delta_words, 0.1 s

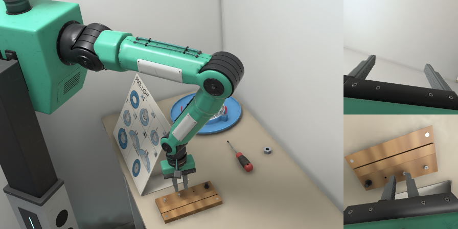R -87 1138 1162, 1 100 0, -98 1 -21, 22. L -298 796 1609, 95 -27 14, 27 96 2, 110. Base. Camera 1202, -6 58 81, 99 10 0

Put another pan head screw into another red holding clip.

R left 12 down 9 away 1 tipaway 0 L right 0 B500500500
